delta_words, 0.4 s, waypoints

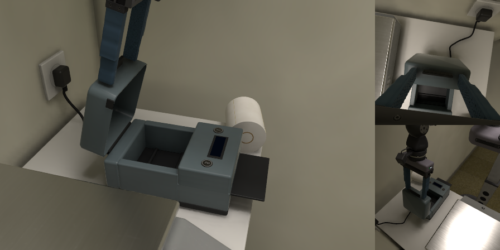R -105 241 551, -25 97 7, 25 0 97, 85. Camera 467, 1 55 84, 100 -2 0

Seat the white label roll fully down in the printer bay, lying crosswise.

R right 39 up 11 away 10 ccw 1 tipright 1
